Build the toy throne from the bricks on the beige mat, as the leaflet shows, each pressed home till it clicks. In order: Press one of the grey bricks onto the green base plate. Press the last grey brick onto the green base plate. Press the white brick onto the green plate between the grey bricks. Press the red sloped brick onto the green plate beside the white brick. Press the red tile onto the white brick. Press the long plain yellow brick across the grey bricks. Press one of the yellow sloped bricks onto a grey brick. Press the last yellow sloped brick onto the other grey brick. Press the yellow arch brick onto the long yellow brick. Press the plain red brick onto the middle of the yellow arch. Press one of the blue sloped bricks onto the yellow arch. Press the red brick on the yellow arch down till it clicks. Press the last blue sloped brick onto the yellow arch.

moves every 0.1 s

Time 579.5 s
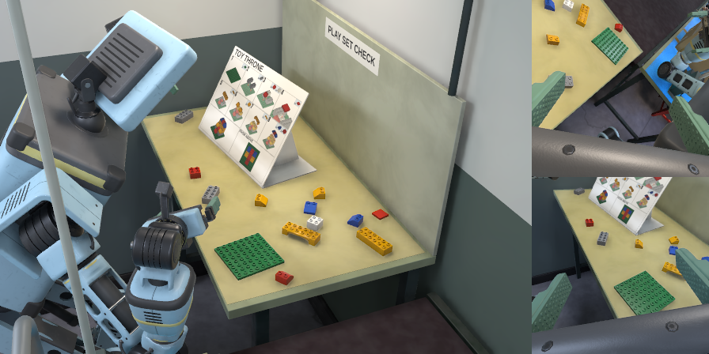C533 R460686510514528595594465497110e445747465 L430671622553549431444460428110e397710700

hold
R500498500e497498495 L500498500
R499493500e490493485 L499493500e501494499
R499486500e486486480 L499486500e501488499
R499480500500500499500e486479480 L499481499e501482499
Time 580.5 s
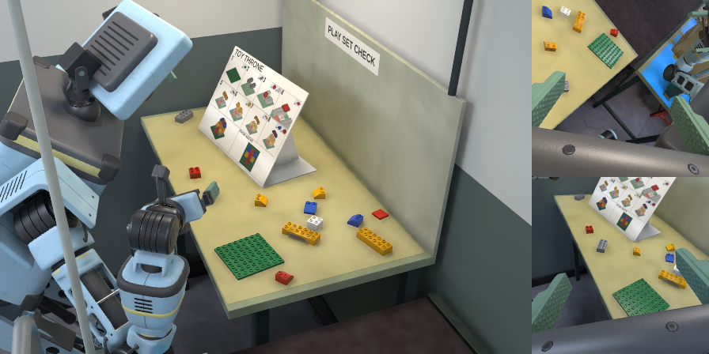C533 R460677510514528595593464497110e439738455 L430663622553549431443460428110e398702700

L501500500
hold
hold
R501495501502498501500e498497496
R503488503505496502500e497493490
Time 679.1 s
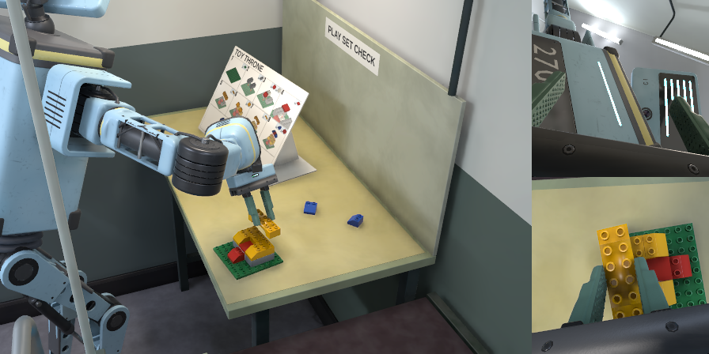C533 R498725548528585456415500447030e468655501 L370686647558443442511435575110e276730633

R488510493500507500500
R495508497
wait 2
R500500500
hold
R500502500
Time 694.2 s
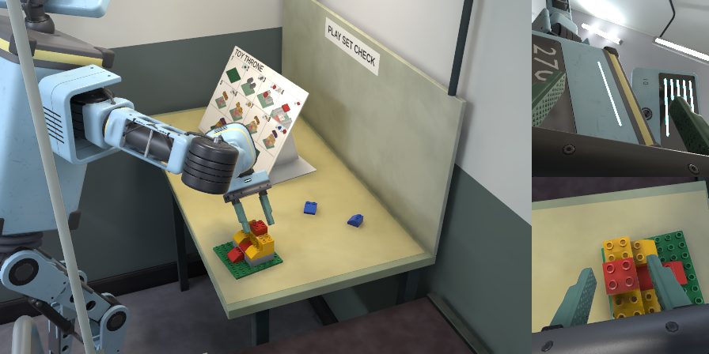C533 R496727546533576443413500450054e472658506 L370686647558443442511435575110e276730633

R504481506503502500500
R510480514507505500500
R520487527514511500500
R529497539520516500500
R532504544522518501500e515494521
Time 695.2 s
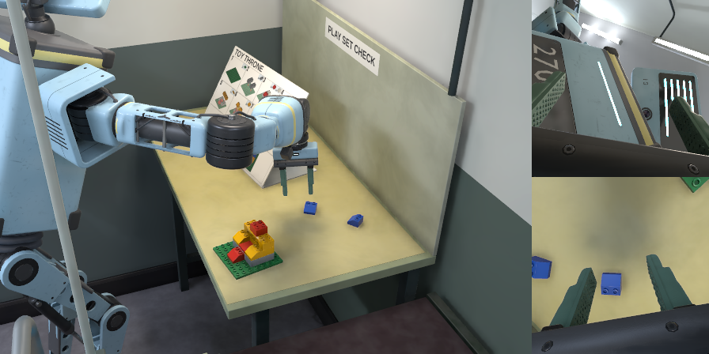C533 R521725579509598483400509503054e482654524 L370686647558443442511435575110e276730633

R522523530513514505500e509507526
R514523519508509504500
R507517510505505502500
R502513504502502500500
R501507501
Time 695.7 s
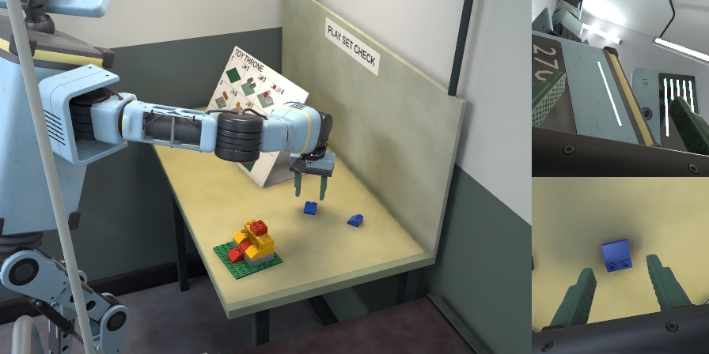C533 R530736591500600500403500524054e485657533 L370686647558443442511435575110e276730633

hold
R500500499500500500500
hold
hold
hold
R501506500
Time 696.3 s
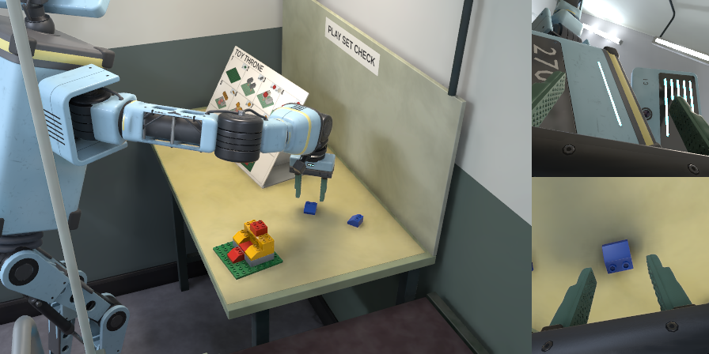C533 R530736591500600500403500524054e485657533 L370686647558443442511435575110e276730633

R502511499
R501515499
R500515500
R500512501
R500509500
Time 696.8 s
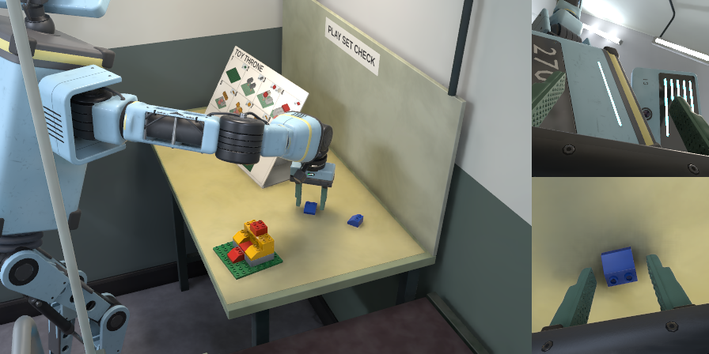C533 R530744591500600500403500524054e485660535 L370686647558443442511435575110e276730633

R500505500
hold
hold
R500500500500500500460
R500500500500500500460
R500500500500500500460
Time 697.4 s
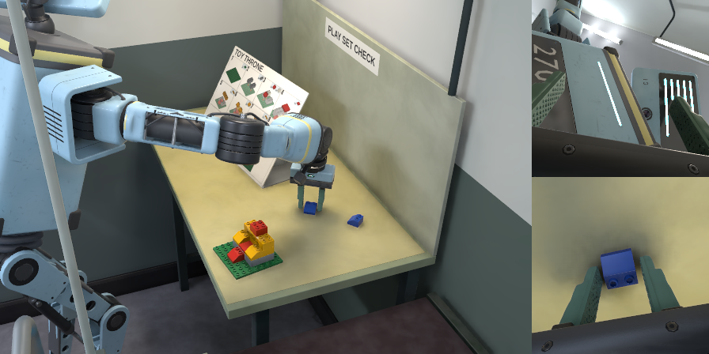C533 R530744591500600500403500524034e485661536 L370686647558443442511435575110e276730633

R500500500500500500466
R500499500
R500493500
R500486499
R499477498
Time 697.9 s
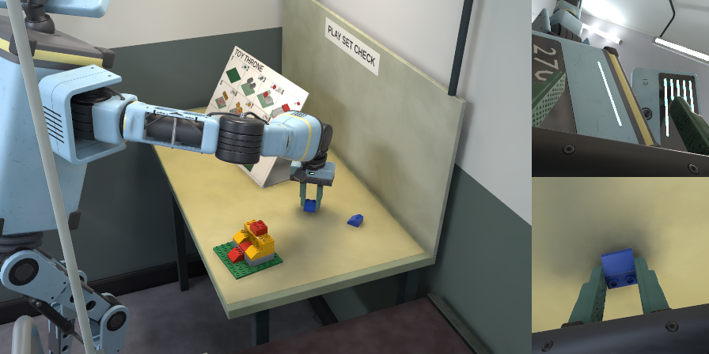C533 R530742591500600500403500524030e485659535 L370686647558443442511435575110e276730633

R498470496500498500500
R491466486500494500500
R484467474500489500500
R480472466500485500500
R477478461500483501500
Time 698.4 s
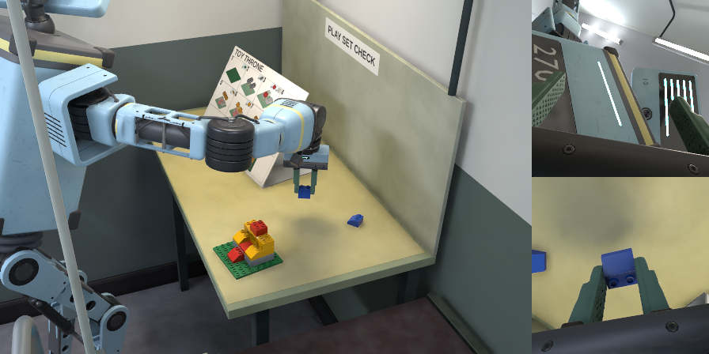C533 R525726583501600500401501512030e480655519 L370686647558443442511435575110e276730633

R476484459500482501500
R475488459500482501500
R474491458500482500500
R474493457500481500500
R474496457499481501500e465509465 Le500500500
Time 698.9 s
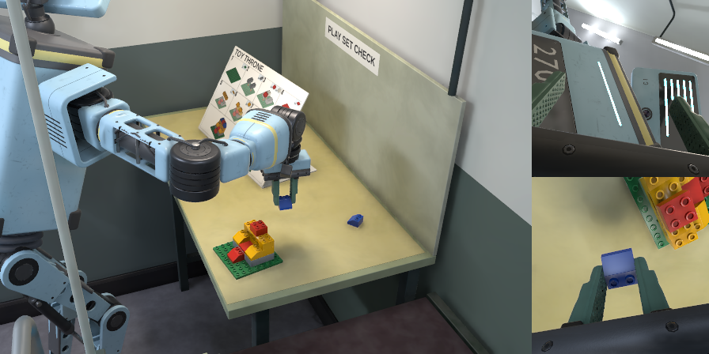C533 R510718558500600501404501474030e464656496 L370686647558443442511435575110e276730633

R475499459499482501500
R479503466500485500500
R484506474500489500500
R491507485500494500500
R496507493500497501500
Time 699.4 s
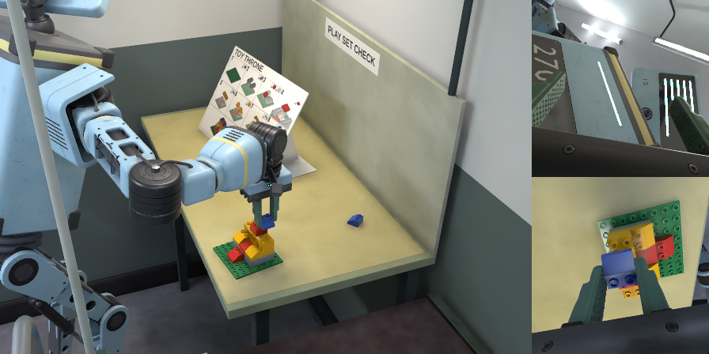C533 R499720542500600500413500451030e448659484 L370686646558443442511435575110e276730633

R498505497
hold
hold
hold
R502502500500500499500
R502504499
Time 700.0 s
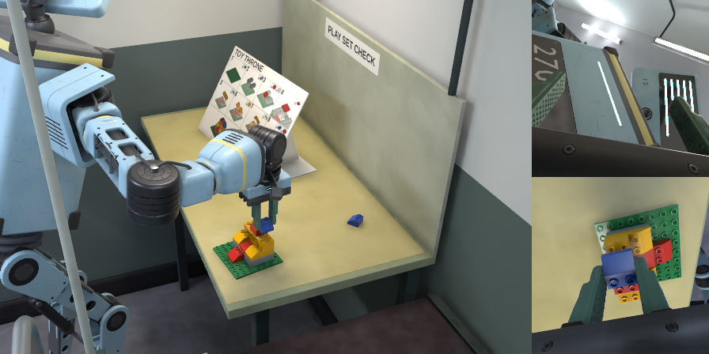C533 R499721541500600500413500450030e448659484 L370686647558443442511435575110e276730633

R501508499500501499500
R501511500
R500510501e502503501
R500508500
R500506500
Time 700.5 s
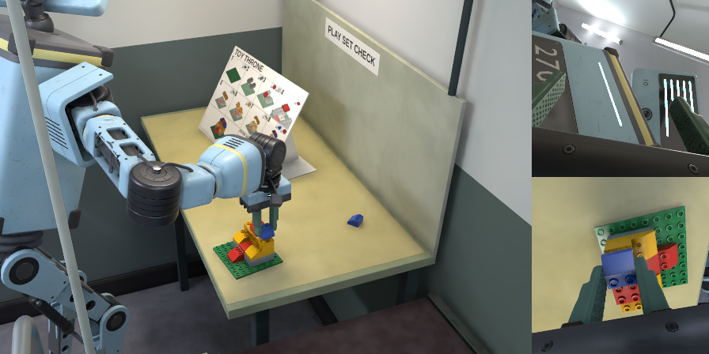C533 R500726541501600500413501451030e448659484 L370686647558443442511435575110e276729633

R499505501
R500504501
R500504500
R500502500
hold
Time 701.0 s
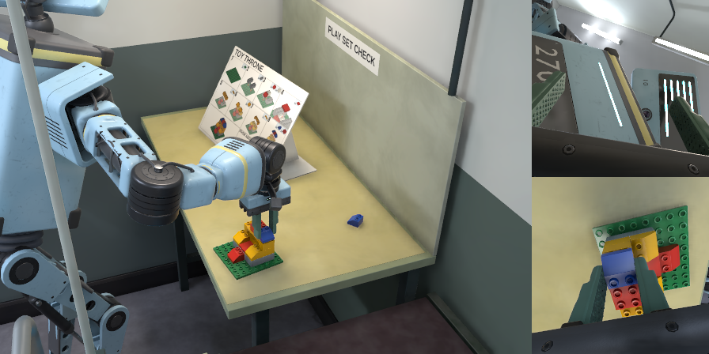C533 R499728541501600500413501451030e449659484 L370686647558443442511435575110e276730633

hold
R500505500
R500508500
R500510500
R500510500
hold
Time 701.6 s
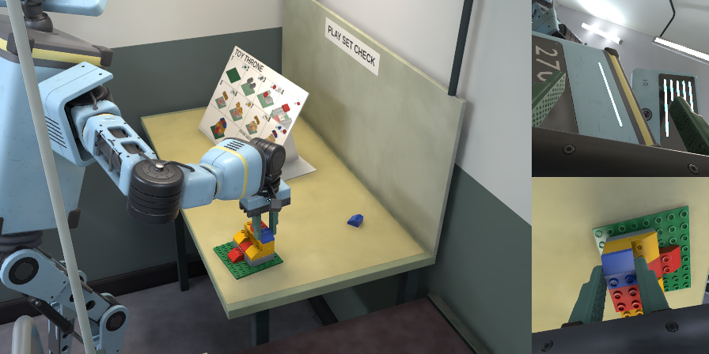C533 R499729541501600500413501451030e449659484 L370686647558443442511435575110e276729633

hold
R500505500
R500501500
R500500500
hold
hold
